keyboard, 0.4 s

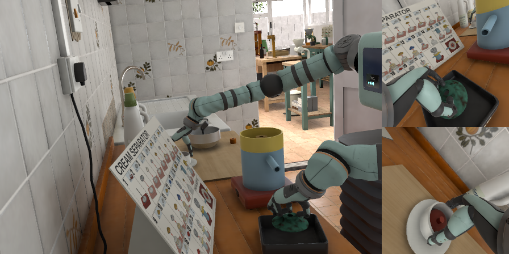R -85 452 1426, -1 100 0, -99 -1 -12, 73, tips 13 -2 105, 20 84 106, 5 83 105. L 189 438 831, 14 93 34, 95 -3 -31, 18, tips 13 -18 91, 14 -59 92, 5 -38 53. Base. Camera 502, -2 23 97, 100 10 0

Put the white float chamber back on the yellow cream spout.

R> d15 r34 s18 q3 x15 L> x15
